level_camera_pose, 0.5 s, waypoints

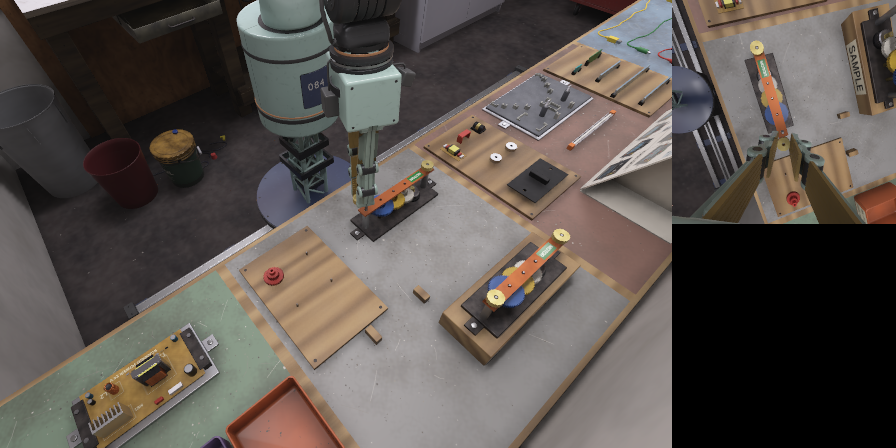R 28 525 482, 1 99 -13, 25 -13 -96, 23. Camera 648, -3 79 61, 100 4 0
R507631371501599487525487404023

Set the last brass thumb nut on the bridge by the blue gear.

R510634371500600500543500410000
